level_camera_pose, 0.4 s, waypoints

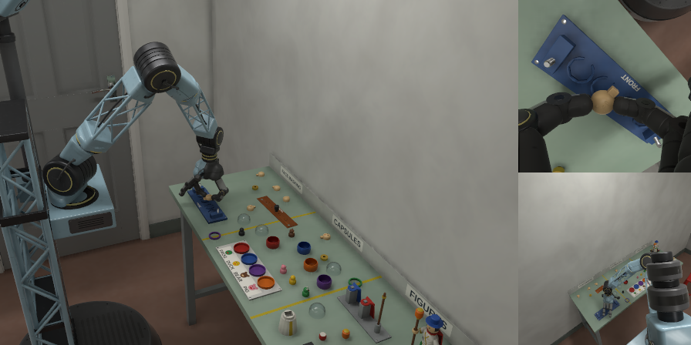R -180 1082 1784, -4 100 1, -90 -4 43, 22, tips 0 -26 158, 30 108 169, 0 19 160, -30 111 168. Base. Camera 1138, 1 47 88, 100 -2 0
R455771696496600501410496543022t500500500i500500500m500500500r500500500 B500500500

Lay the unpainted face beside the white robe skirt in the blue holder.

R455774696496600501410496542008t500502499i500500499m500497499r500505496
